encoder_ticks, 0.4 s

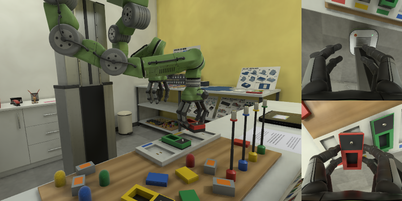R joints -45 7 45 45 139 120 -55, 417 145 842, -1 -1 -100, -50 -86 1, 48, tips 18 -32 146, 18 32 146, -18 32 146, -18 -32 146. L joints -8 -68 54 123 54 -141 150, 221 181 916, 0 0 -100, -4 -100 0, 49, tips 18 33 147, 18 -32 147, -18 -32 147, -18 32 147. Torso joints 750. Base. Camera 717 -518 1057, -61 78 -17, 79 61 -3
1531,2130,2555,2560,3627,3419,1417,48,18,-32,146,18,32,146,-18,32,146,-18,-32,146,1960,1279,2667,3446,2667,444,3757,49,18,33,147,18,-32,147,-18,-32,147,-18,32,147,750,0,0,2048

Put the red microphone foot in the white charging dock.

1489,2353,2374,2415,3714,3257,1354,33,18,-10,140,18,2,137,-18,1,136,-18,-2,137,1958,1278,2667,3445,2667,444,3759,50,18,33,147,18,-32,147,-18,-32,147,-18,32,147,750,0,0,2048
